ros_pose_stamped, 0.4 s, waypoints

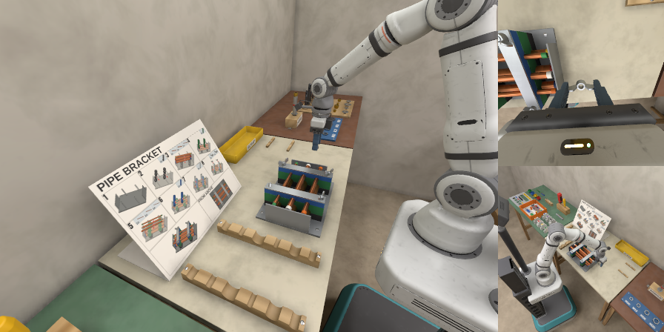R 506 -124 129, 1 -1 -100, 25 -97 1, 47. Base. Camera 185 661 558, 55 -63 -54, -77 -64 -4
pose: {position: {x: 0.5056, y: -0.1237, z: 0.1292}, orientation: {x: 0.992, y: 0.128, z: 0.003, w: 0.006}}
gripper: {position: 0.0470}
base: {forward: 0.0000, left: 0.0000, turn_left: 0.000}

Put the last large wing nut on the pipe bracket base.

pose: {position: {x: 0.5171, y: 0.0250, z: 0.1293}, orientation: {x: 0.992, y: 0.128, z: 0.003, w: 0.003}}
gripper: {position: 0.0371}
base: {forward: -0.0002, left: 0.0000, turn_left: 0.000}
